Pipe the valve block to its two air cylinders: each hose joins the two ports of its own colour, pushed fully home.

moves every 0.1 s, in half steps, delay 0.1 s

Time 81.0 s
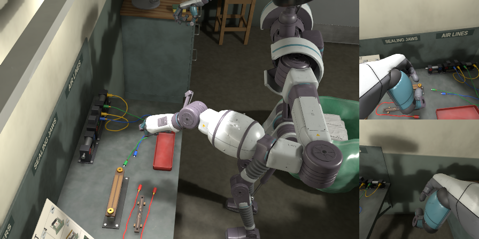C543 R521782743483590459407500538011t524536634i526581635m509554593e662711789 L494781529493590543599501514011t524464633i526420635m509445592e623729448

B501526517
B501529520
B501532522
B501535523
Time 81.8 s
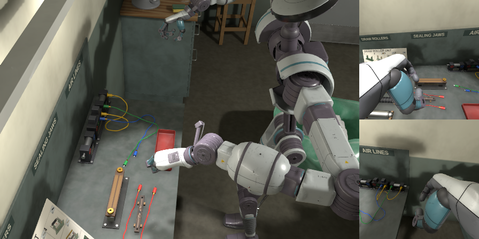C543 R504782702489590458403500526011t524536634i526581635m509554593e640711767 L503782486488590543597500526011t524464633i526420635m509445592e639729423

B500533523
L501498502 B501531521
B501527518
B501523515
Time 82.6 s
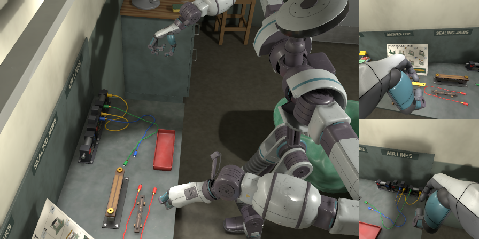C543 R494781666493590457401500516011t524536634i526581635m509554593e621711743 L515782452484590542594500535011t524464633i526420635m509445592e658729402

hold
hold
hold
hold
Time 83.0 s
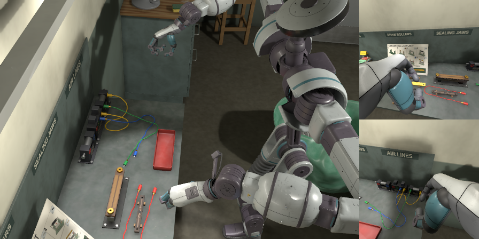C543 R494782667493590457401500516011t524536634i526581635m509554593e621711743 L515782453484590541594500535011t524464633i526420635m509445592e658729402

hold
hold
hold
hold
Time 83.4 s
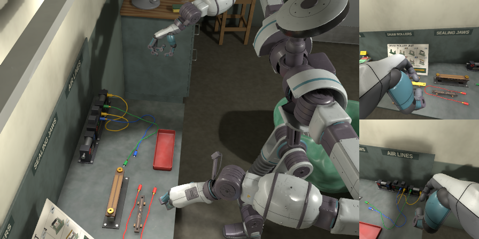C543 R494782667493590457401500516011t524536634i526581635m509554593e621711743 L515782452484590541594500535011t524464633i526420635m509445592e658729402

R493512481
R487526458500502500500
R479540435
R472546423500502500500
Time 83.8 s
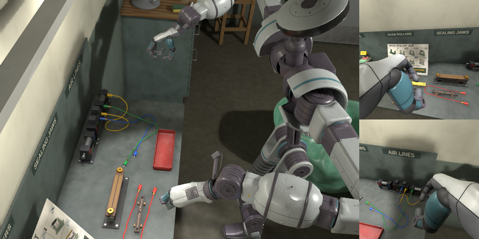C543 R491786659493590457401500517011t524536634i526581635m509554593e614718744 L515782452484590541594500535011t524464633i526420635m509445592e658729402

R471552415500502500500
R471554413501504502500
R472554410501504502500
R472554410
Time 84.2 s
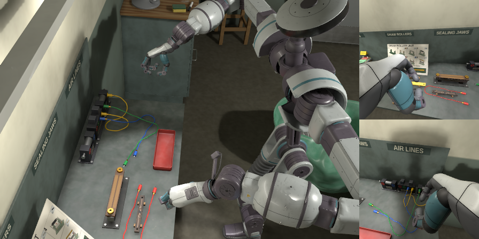C543 R485797643492590457402500519011t524536634i526581635m509554593e601733742 L515782452484590541594500535011t524464633i526420635m509445592e658729402

R472554410500504500500
R472556410e422594454
R472556410
R472556410501504502500
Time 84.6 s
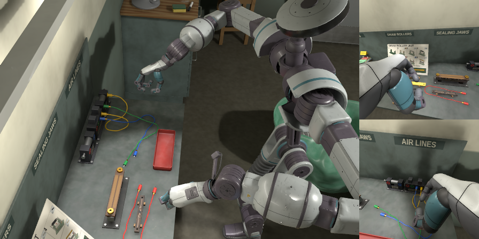C543 R479809624491590457402501521011t524536634i526581635m509554593e583755734 L515782452484590541594500535011t524464633i526420635m509445592e658729402

R472556410
R472554410501504502500
R473554412e440574428
R473556412500502500500e444570427
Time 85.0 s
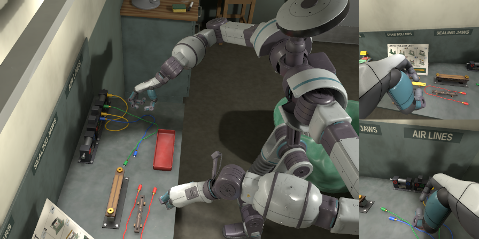C543 R472820605490590457403500523011t524536634i526581635m509554593e569774721 L515782452484590541594500535011t524464633i526420635m509445592e658729402

R470556411500504500500e448568421
R470556411e455564416
R472552410501504502500e459560417
R473556414501504502500e464556417
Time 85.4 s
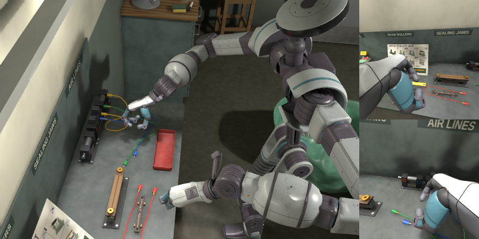C543 R465832586490590457403501525011t524536634i526581635m509554593e557788704 L515781452484590541594500535011t524464633i526420635m509445592e658729402

R475560420e471552421
R477558432501502502500e481544428
R485564452500504500500e493540445
R492564471e502534463
